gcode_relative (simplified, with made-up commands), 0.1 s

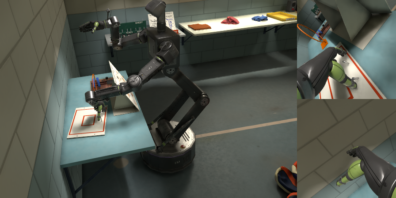R 539 -158 1254, 74 62 -26, 67 -73 17, 96, tips 15 -12 123, 21 106 124, 4 106 125, -13 107 122, -28 104 102. L 552 191 741, 3 4 -100, 39 92 5, 96, tips 15 15 122, 24 -106 124, 6 -106 125, -10 -40 66, -21 -39 59. Base. Camera 586 1723 1724, -21 -84 -51, -96 28 -6

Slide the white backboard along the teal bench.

T2 G91 G1 X-2.5 Y-0.7 Z-0.7 A-0.1 B-0.2 C-3.1 S96.0
